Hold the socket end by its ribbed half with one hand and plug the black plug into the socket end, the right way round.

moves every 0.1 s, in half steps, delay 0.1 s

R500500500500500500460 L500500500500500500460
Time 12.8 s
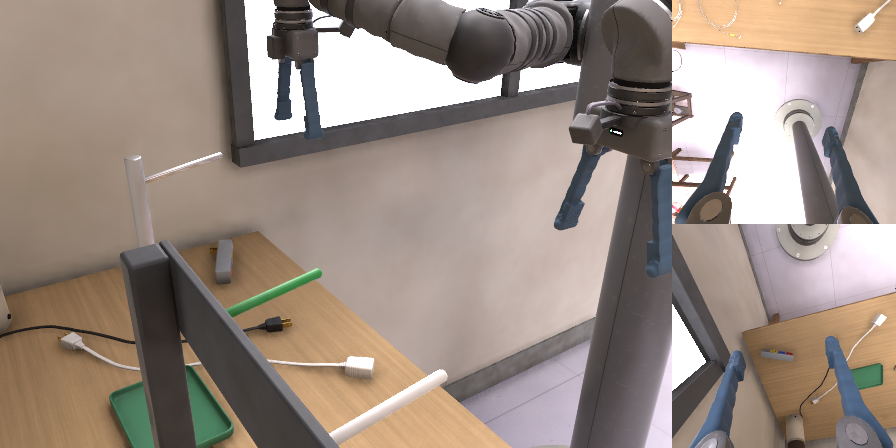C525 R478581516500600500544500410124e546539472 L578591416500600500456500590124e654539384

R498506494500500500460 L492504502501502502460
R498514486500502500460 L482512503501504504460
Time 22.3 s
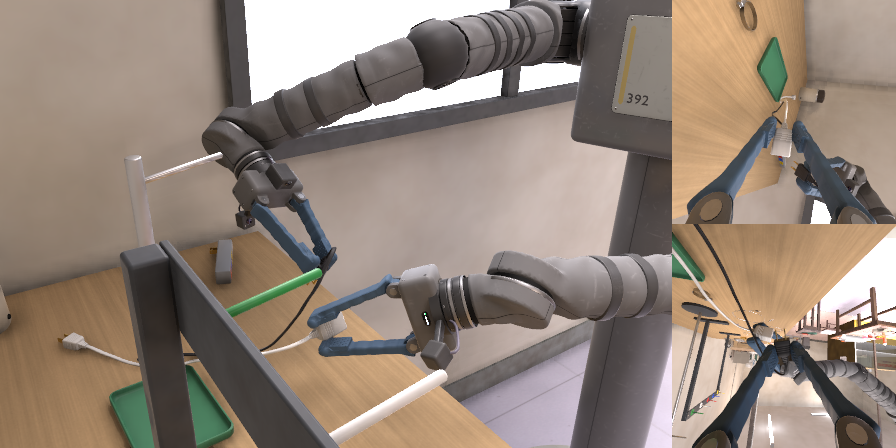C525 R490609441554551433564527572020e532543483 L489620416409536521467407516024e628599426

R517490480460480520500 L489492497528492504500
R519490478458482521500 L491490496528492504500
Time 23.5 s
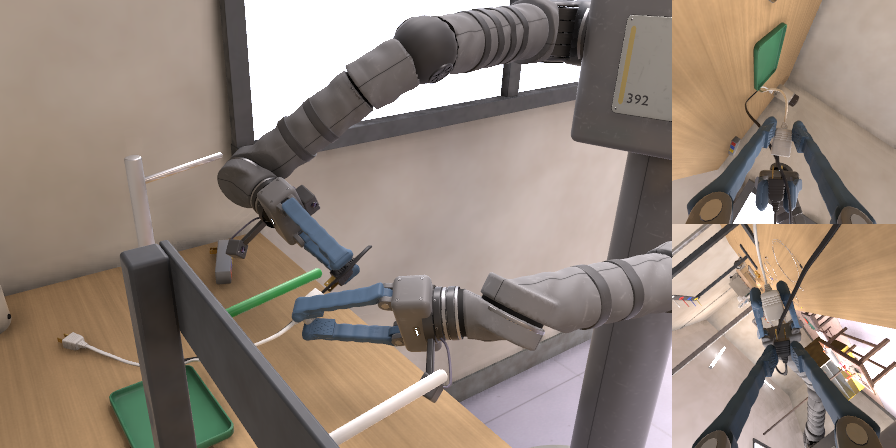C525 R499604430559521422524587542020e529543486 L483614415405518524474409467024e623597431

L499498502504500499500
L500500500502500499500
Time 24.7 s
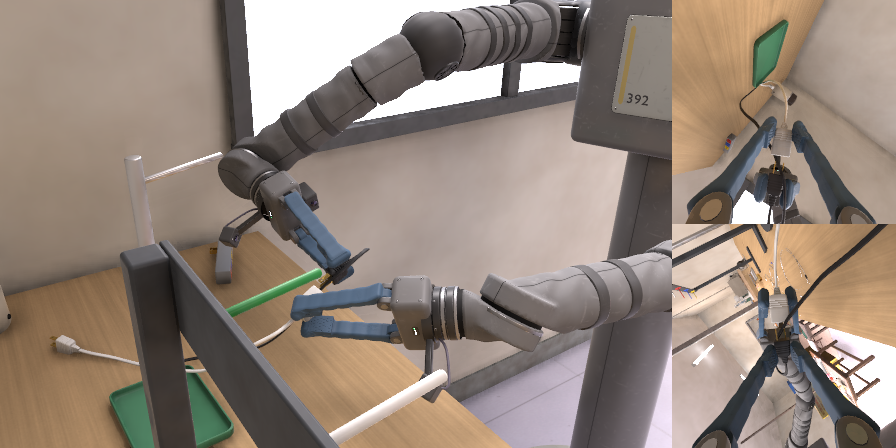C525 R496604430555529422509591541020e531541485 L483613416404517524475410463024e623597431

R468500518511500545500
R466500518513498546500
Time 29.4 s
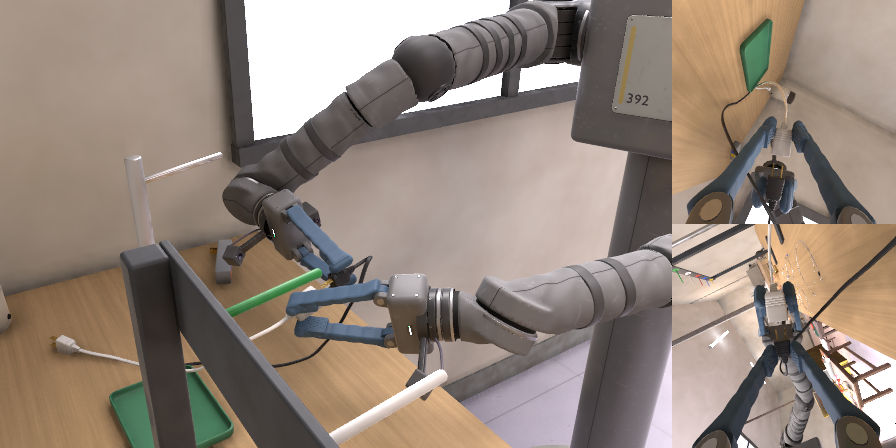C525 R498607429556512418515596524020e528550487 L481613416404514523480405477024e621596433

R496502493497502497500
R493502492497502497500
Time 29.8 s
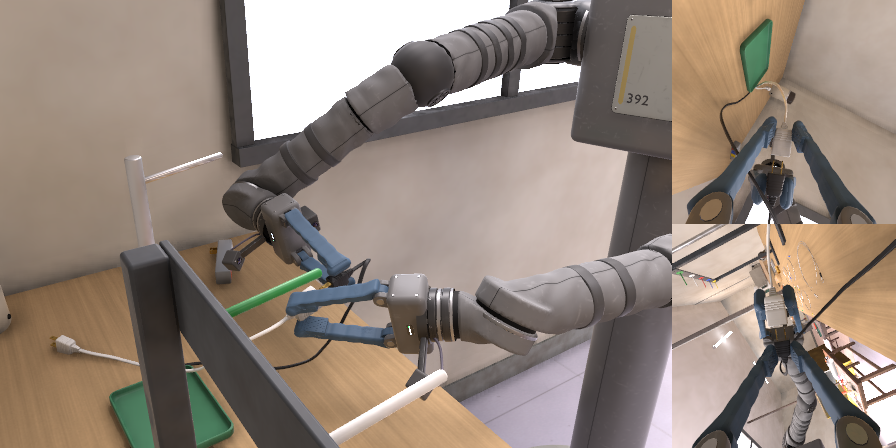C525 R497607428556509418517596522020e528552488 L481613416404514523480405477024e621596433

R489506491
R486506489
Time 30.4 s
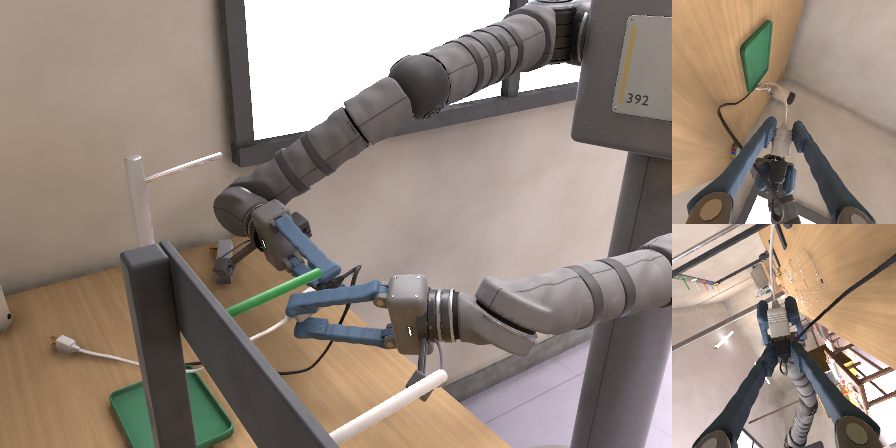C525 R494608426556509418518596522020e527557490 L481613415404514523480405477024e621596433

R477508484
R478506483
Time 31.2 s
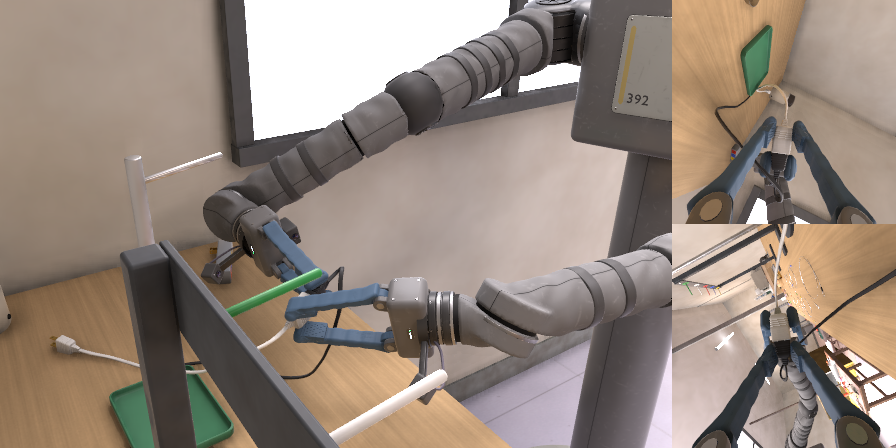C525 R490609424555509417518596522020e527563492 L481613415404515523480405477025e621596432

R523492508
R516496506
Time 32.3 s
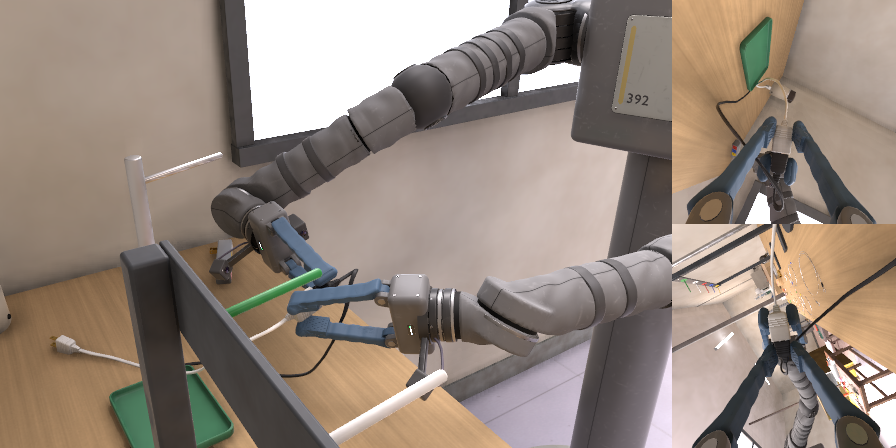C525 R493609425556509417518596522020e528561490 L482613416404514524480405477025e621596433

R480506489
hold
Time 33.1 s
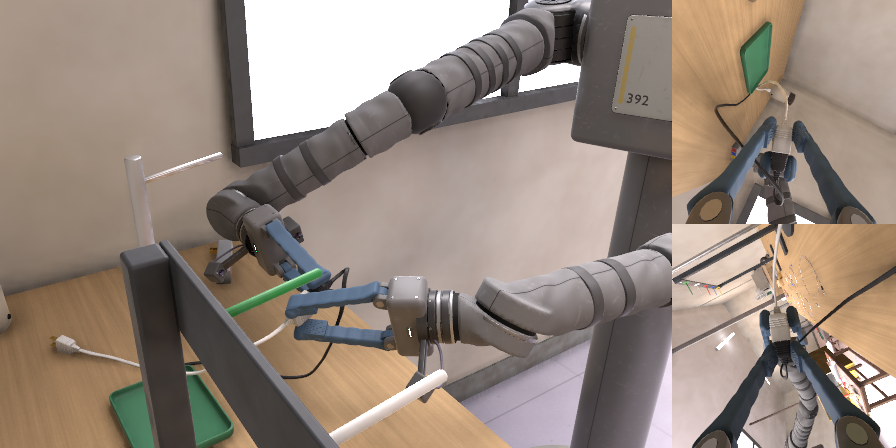C525 R491609424555509417518596522020e528563490 L482613415404514523480405477025e621596433

hold
R506500500
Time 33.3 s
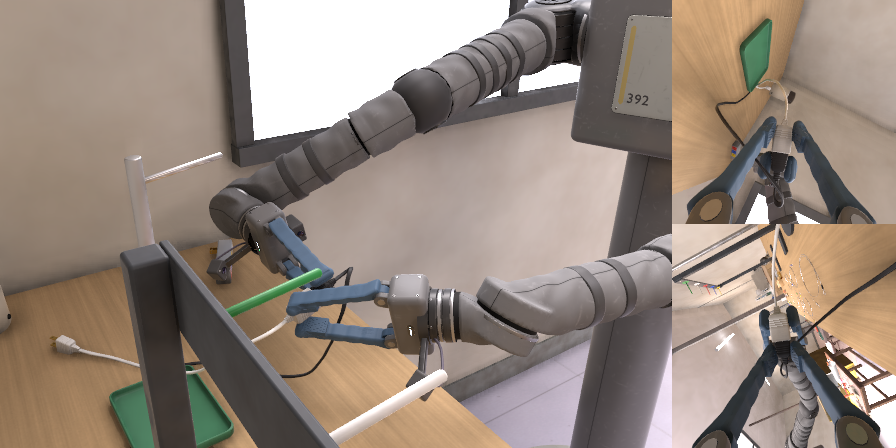C525 R492609425555509417518596522020e529562489 L482613416404514524480405477025e621596433

hold
hold
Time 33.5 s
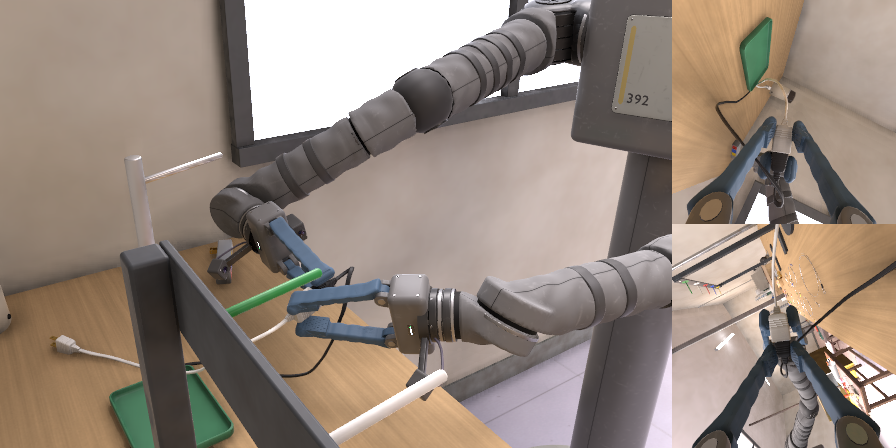C525 R492609425555509417518596522020e529562489 L482613416404514524480405477025e621596433

R501502498
R501502496 L497500497500498500525
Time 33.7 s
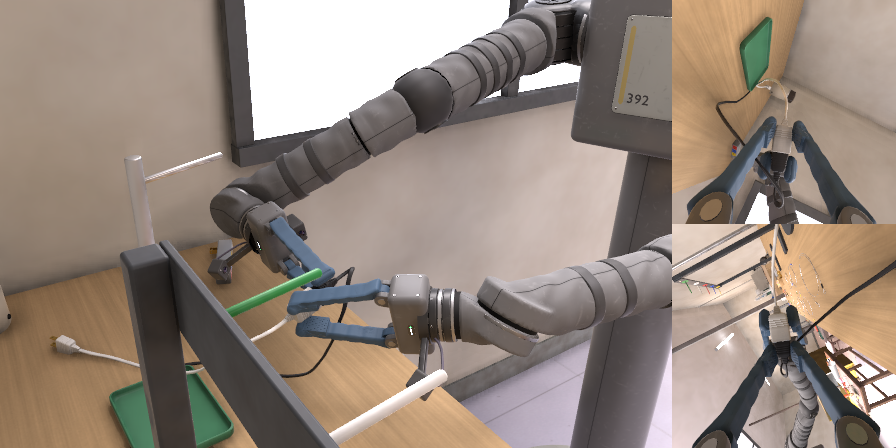C525 R492609425555509417518596522020e529562489 L482613416404514524480405477025e621596433

R499502496 L498500499
hold
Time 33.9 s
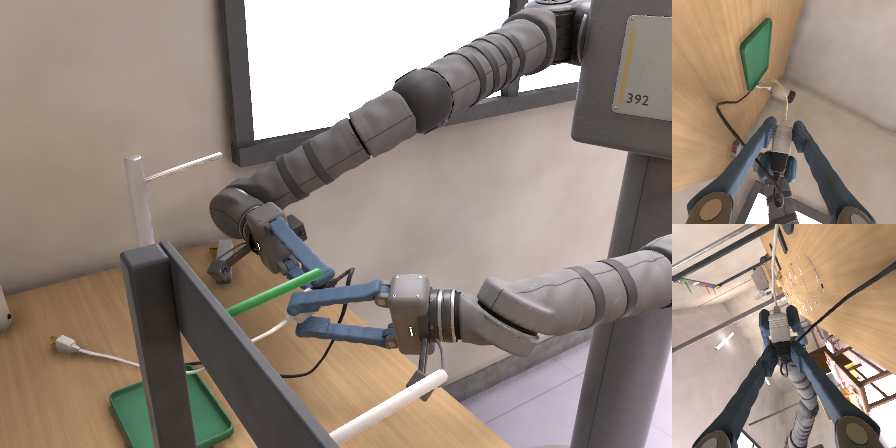C525 R492609424555509417518596522020e529563490 L482613416404514524480405477025e621596433

hold
hold
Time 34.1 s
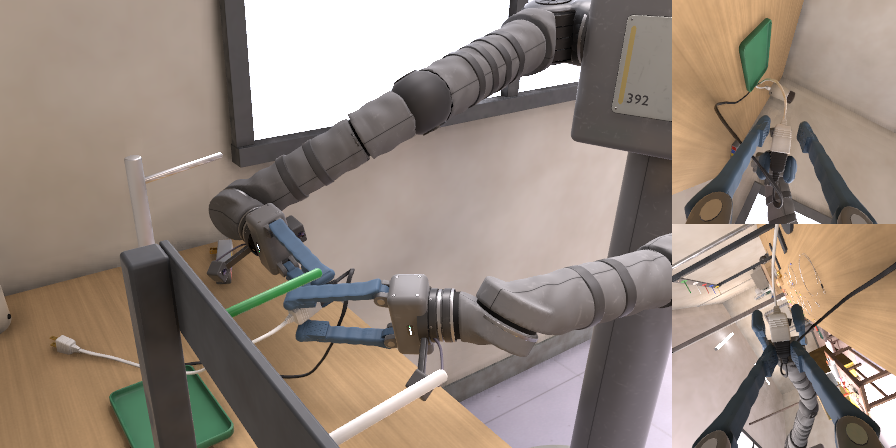C525 R492609424555509417518596522020e528563490 L482612416404514524481405477050e621596433

hold
hold
R496500501 L508500498
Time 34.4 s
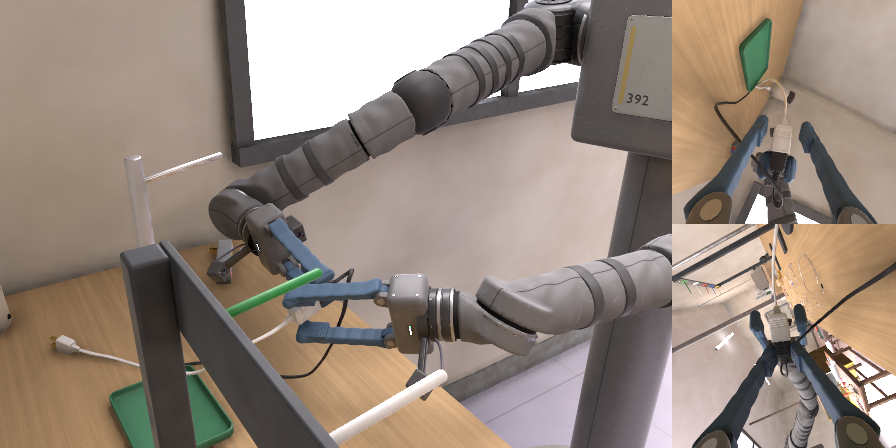C525 R492609424555509417518596522020e528563490 L482613416404514524480405477050e621596433

R492500502 L515498496
R485504506501500504500 L529496492
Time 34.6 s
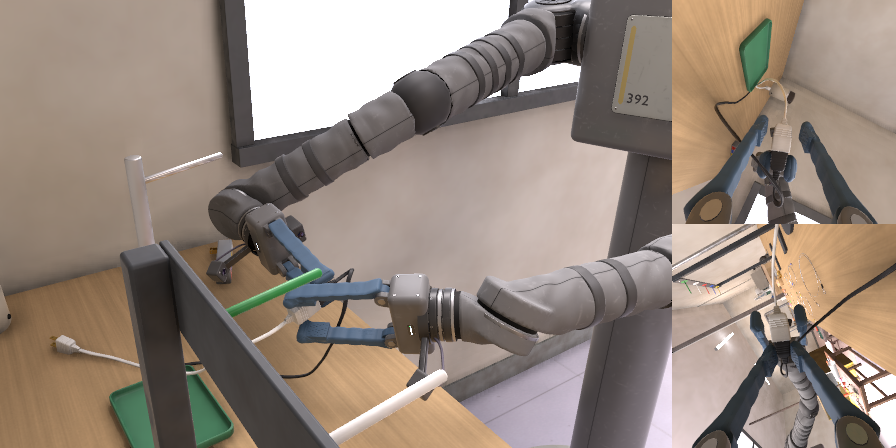C525 R491609424555509417518596522020e528564491 L483612415404514523480405477050e622597432

R478508511504502507500 L537494491
R474514518512504513500 L537490491
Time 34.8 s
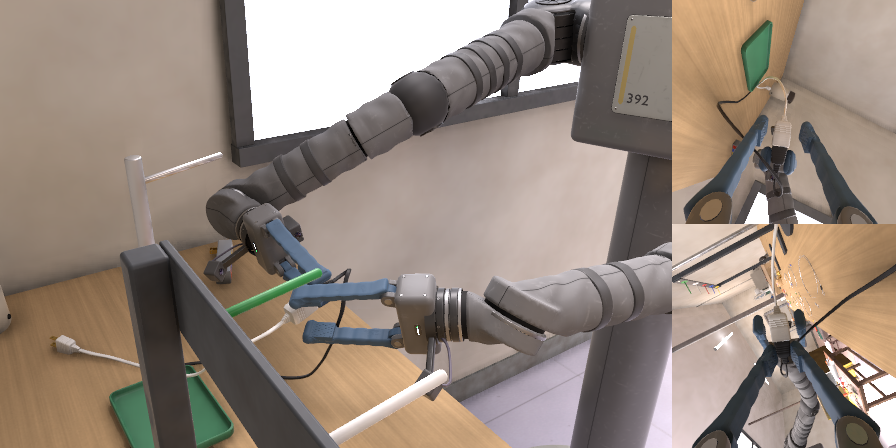C525 R490609425555511417516596523020e527564492 L485612414404514523480405477050e625600431

R474522526520504519500 L530492495
R474524533527504528500 L520490498
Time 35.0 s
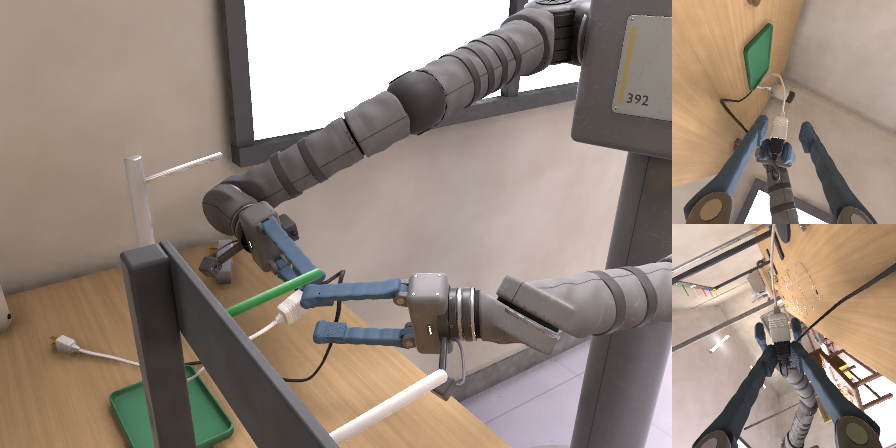C525 R488611426554515417513596526020e527564492 L488611414404514523480405477050e627602431

R473528537532504530500 L515492500
R474528539533504534500 L509488502
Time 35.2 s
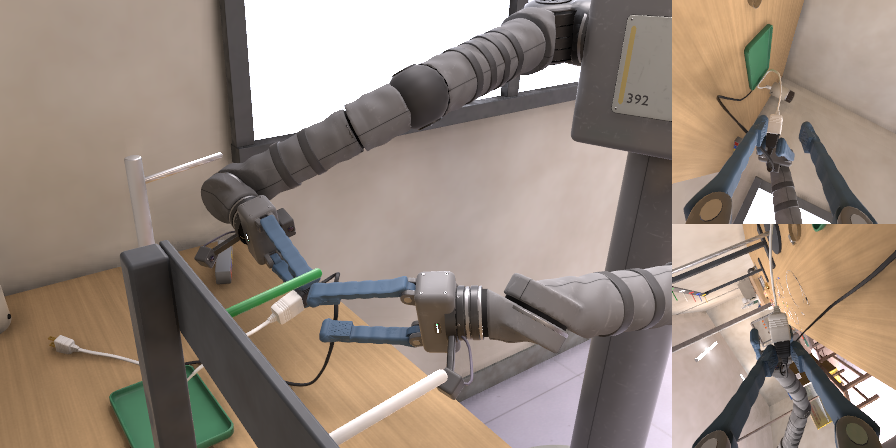C525 R486613429551526418506594533020e527561490 L489611414404514523480405477050e629603430

R474528541535504534500 L509488502e511502488
R475526543535502534500 L509490502
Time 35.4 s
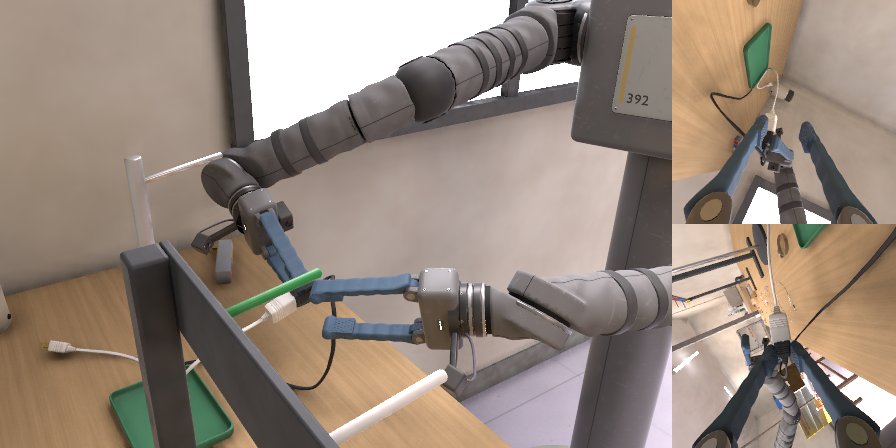C525 R484615433547538420498591542020e529558488 L490610414404514523480405477050e630604429

R475526543535502534500 L508490500
R472526541535502534500 L507490502
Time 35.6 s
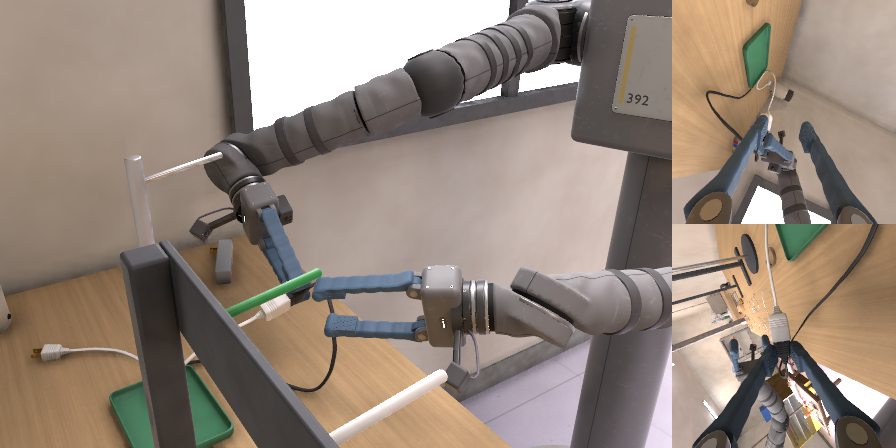C525 R482618436542551425489585551020e532555484 L491609414404514523480405477050e632604428

R472528541537502533500 L508490500
R472528541537500533500 L508490500
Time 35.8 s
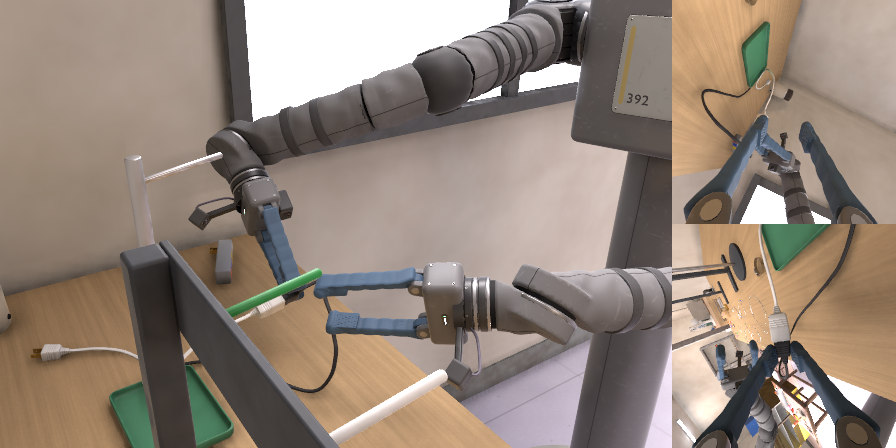C525 R479620440536562430482578560020e534553482 L491608414404514523480405477050e632605428

R473530543537500533500 L508492500
R474530545537500533500 L507492502
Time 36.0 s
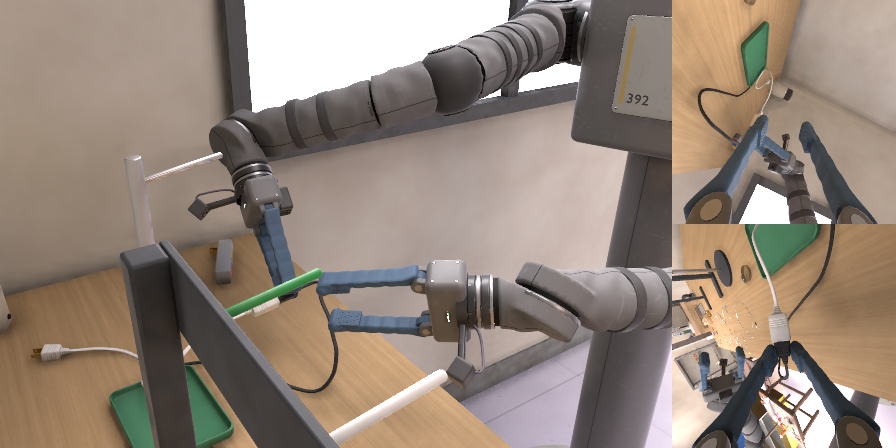C525 R477622443529572437475569568020e537552479 L492607414404514523480405477050e633605427

R474532545537500533500 L509490502
R473534543539500533500 L509490502
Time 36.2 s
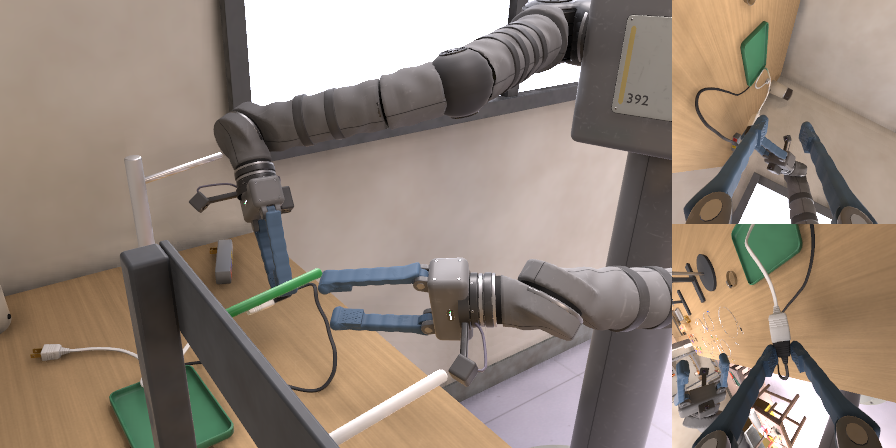C525 R475625447522581445468559575020e541553476 L493606414404514523480405477050e634606427

R471536544538500531500 L508490500
R471540544538500531500 L506490500
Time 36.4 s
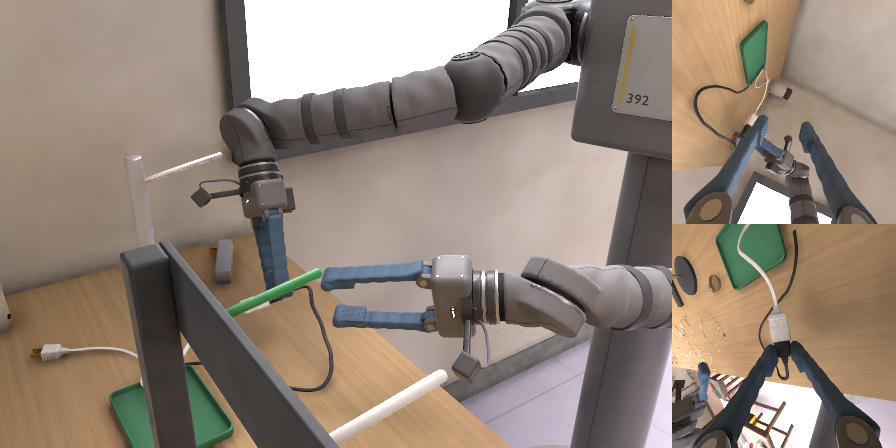C525 R472629452512590458462544582020e546555473 L494605414404514523480405477050e635606426

R472542546538500531500 L508492500
R474546545540498530500 L509490502
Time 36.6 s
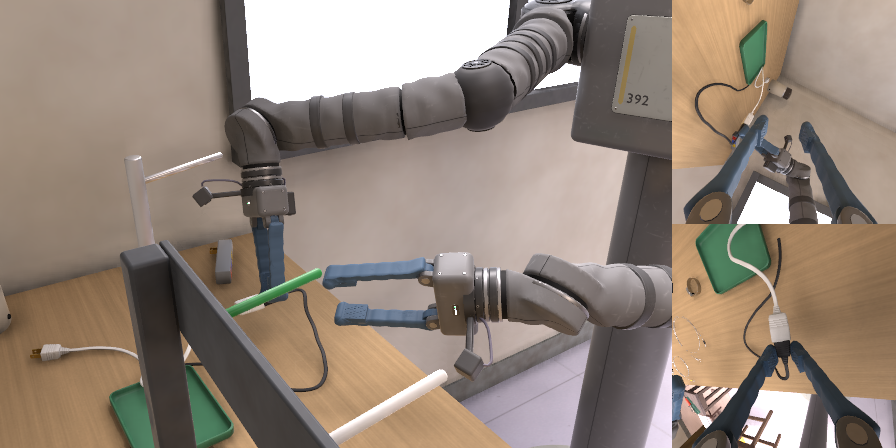C525 R470631455506594465460534585020e547556472 L494605414404514523480405477050e635606426

R474548545538498531500 L509492502
R474550541535498527500 L507492502
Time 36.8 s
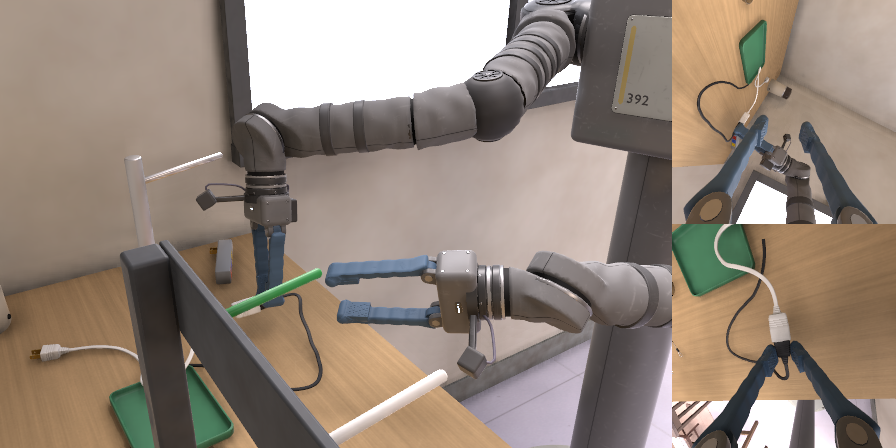C525 R468635459498597476457520588020e551560471 L495604414404514523480405477050e636607426

R478550533530498523500 L504494501
R484544523521500515500
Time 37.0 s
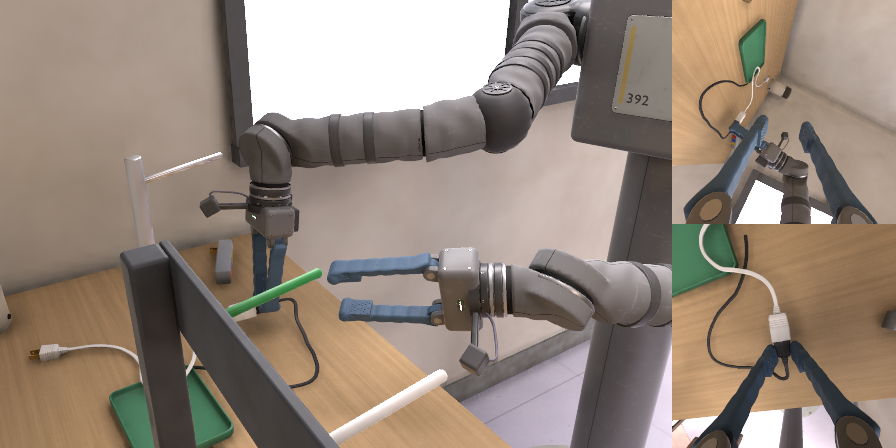C525 R465641463489599488455506589020e555566470 L496603415404514523480405477050e637607425

R492538515513500509500 L502498499
R496528507
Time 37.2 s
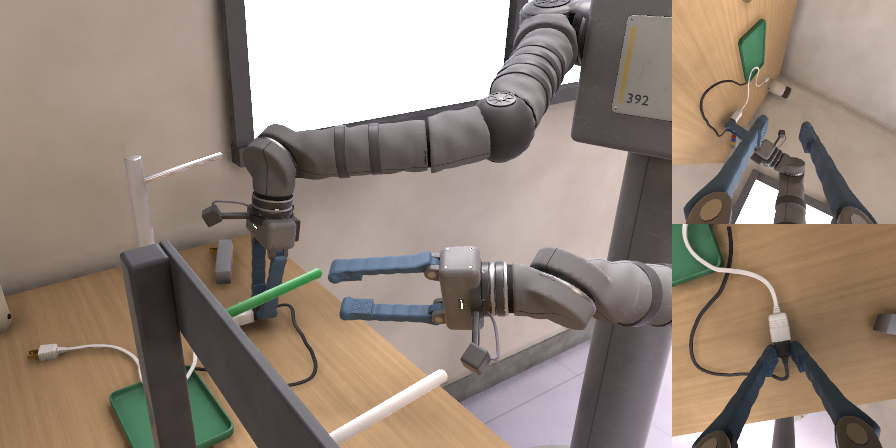C525 R464644465486599493455500589020e556569470 L496603415404514524480405477050e637607425

R499518502
R500510500501500502500
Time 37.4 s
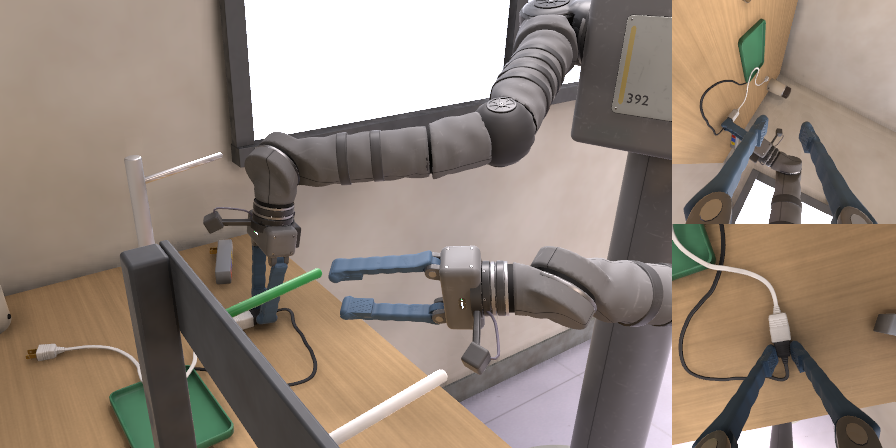C525 R464646465485599494455499589020e556570470 L496603415404514524480405477050e637607425

hold
hold
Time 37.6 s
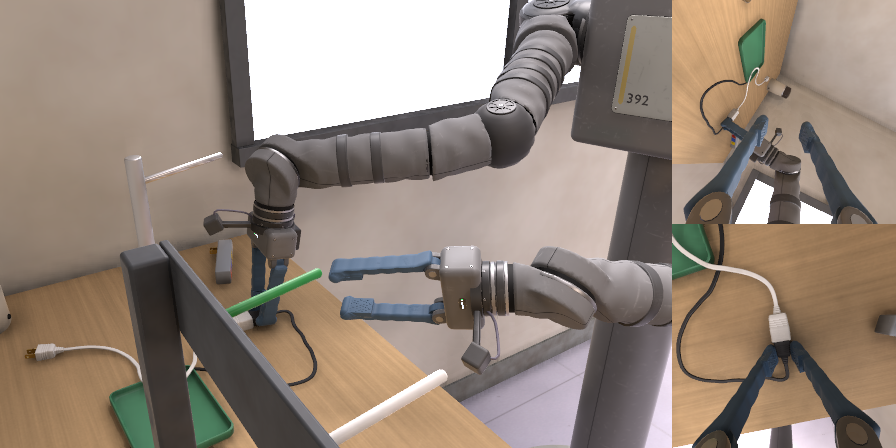C525 R464646465484599494455498589020e557571470 L496603415404514524480405477050e637607425

hold
R500502500499500498535
hold
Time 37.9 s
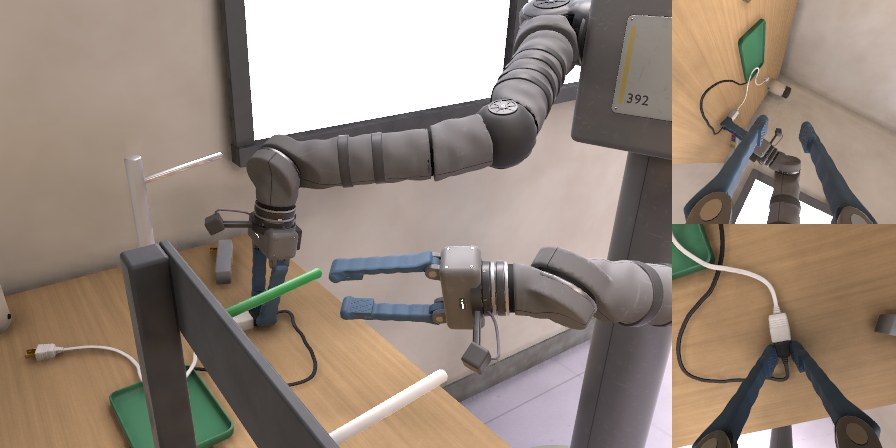C525 R464646465484599494455498589020e557571470 L496603415404514524480405477050e637607425

hold
hold
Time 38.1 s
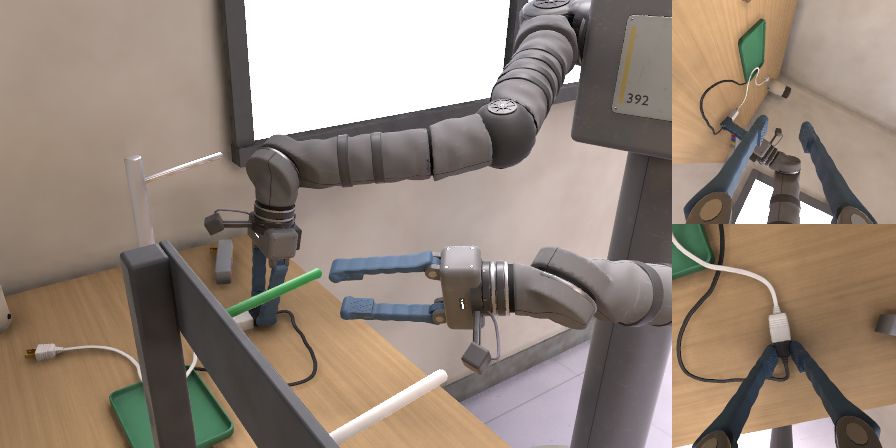C525 R464646465485599494455499589020e556571470 L496603415404514524480405477050e637607425

hold
hold
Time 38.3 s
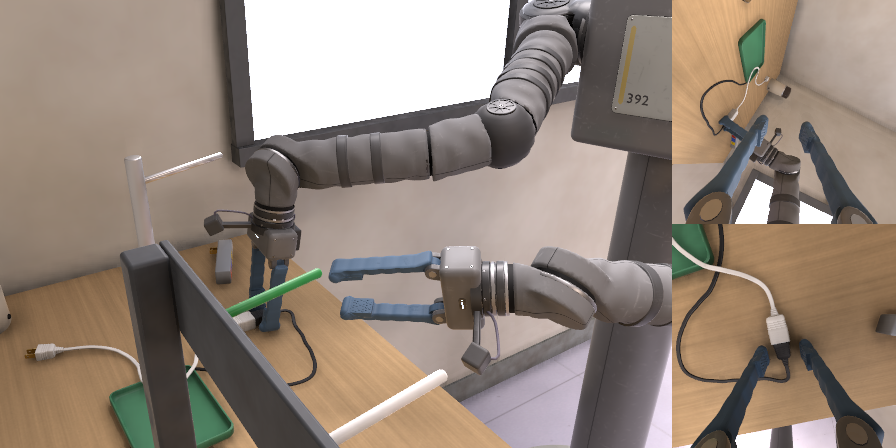C525 R464646465485599494455499589055e556571471 L496603415404514524480405477050e637607425

hold
R502494501
R502484501
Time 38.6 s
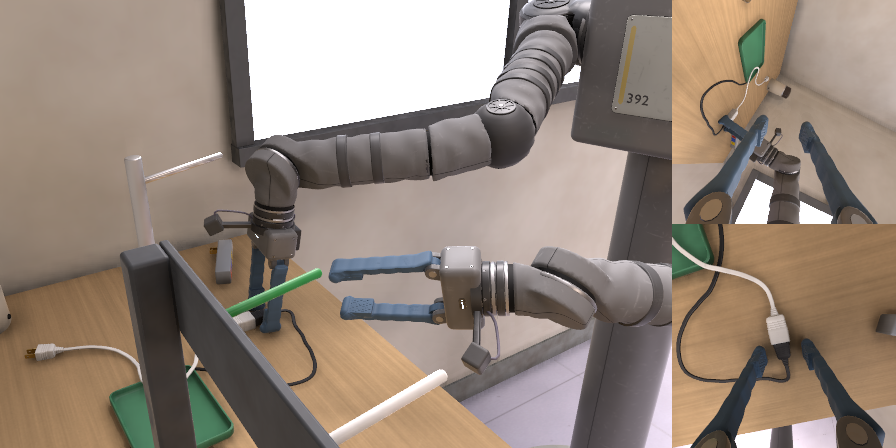C525 R464647465485599494455499589055e556571470 L496603415404514524480405477050e637607425

R505466503
R507448502500500500525
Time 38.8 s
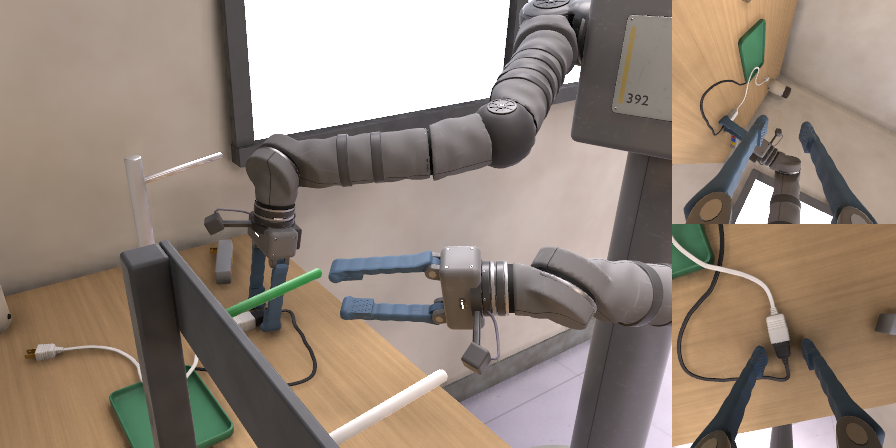C525 R464645465485599494455499589055e557569470 L496603415404514524480405477050e637607425

R507428504
R509416504
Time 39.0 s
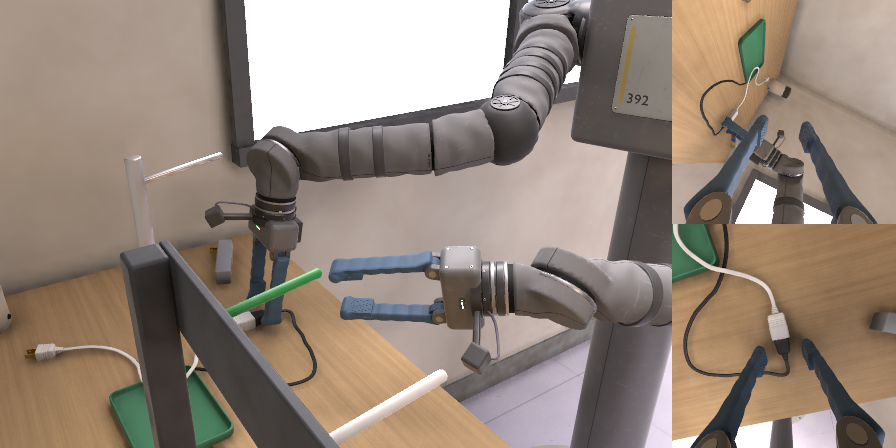C525 R464642465485599493455499589055e557568469 L496603415404514524480405477050e637607425

R507410502
R507412502502500499500
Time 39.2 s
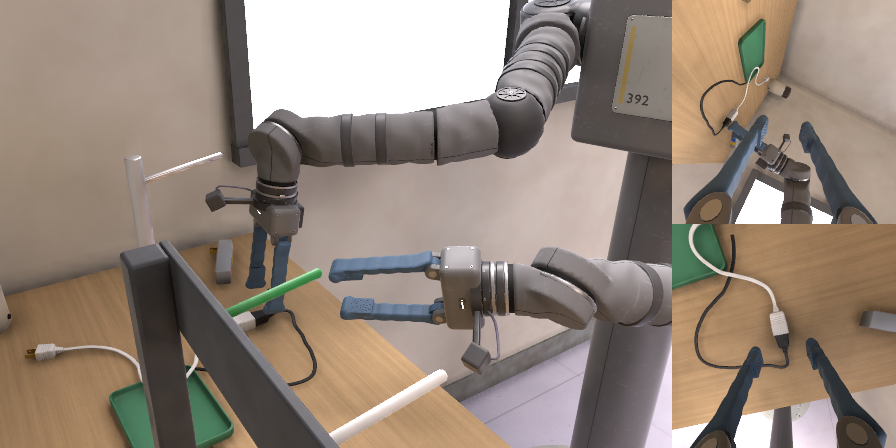C525 R465635466485599493455499589079e559565468 L496603415404514524480405477050e637607425

R505428503
R505448503
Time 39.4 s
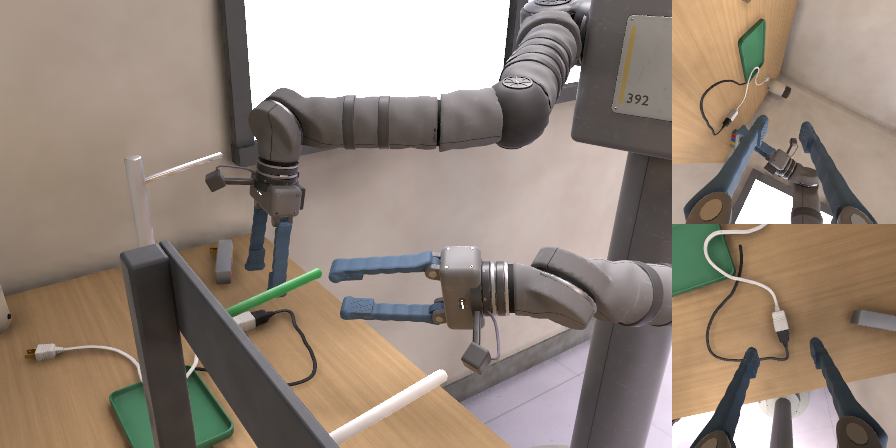C525 R466627466485599493455499589080e559561466 L496603415404514524480405477050e637607425

R502472501
hold
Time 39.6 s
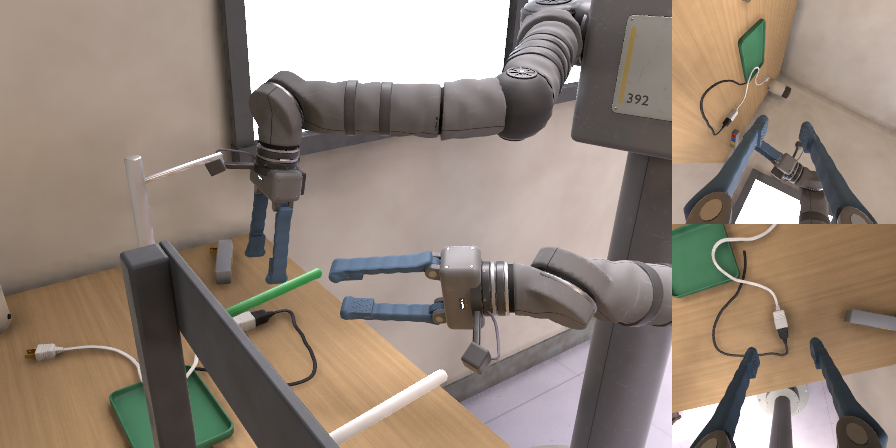C525 R466622466485599494455499589080e560558466 L496603415404514524480405477050e637607425

hold
hold
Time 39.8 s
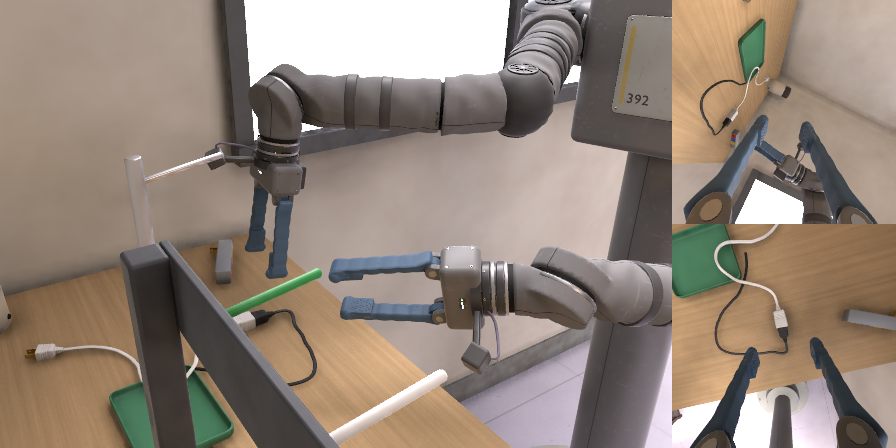C525 R466620466485599494455499589080e560557465 L496603415404514524480405477050e637607425

hold
hold
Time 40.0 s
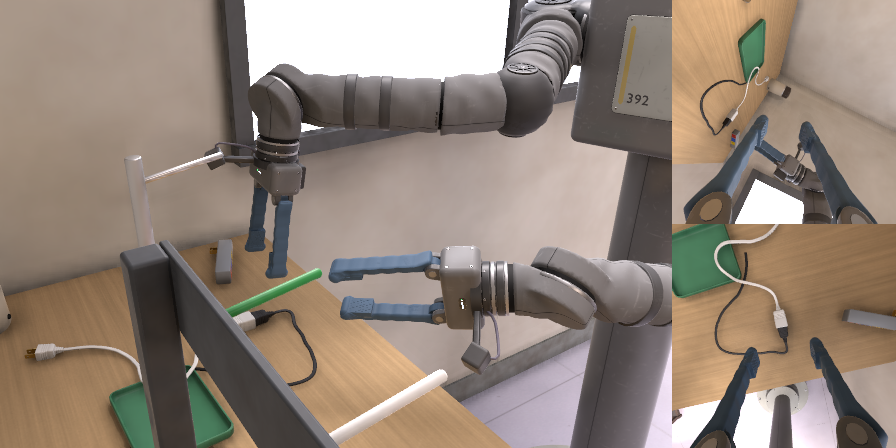C525 R466620466485599494455498589080e560557465 L496603415404514524480405477050e637607425

hold
hold
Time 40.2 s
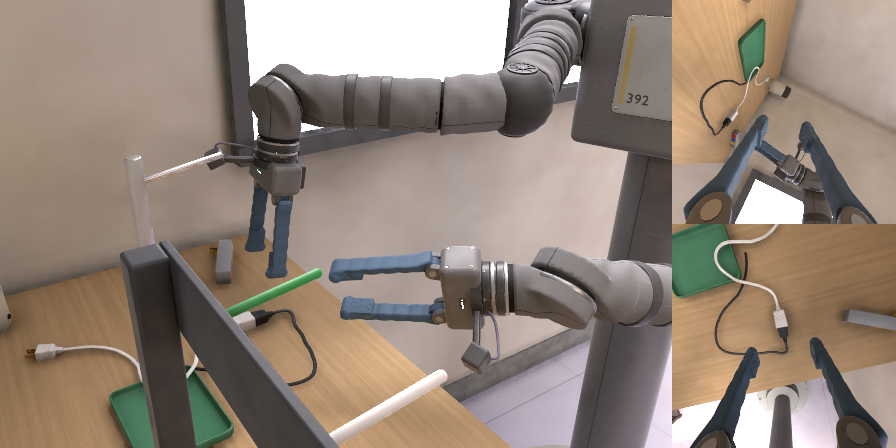C525 R466620466485599494455498589080e560557465 L496603415404514524480405477050e637607425

hold
hold
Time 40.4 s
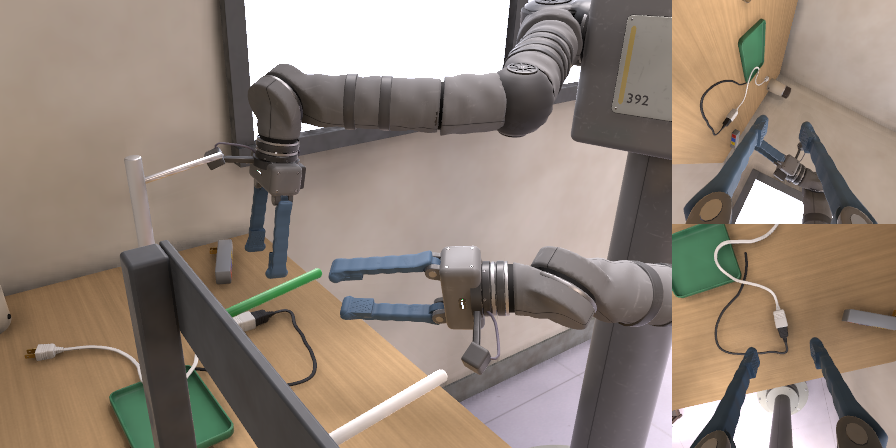C525 R466620466485599494455499589080e560557466 L496603415404514524480405477050e637607425

hold
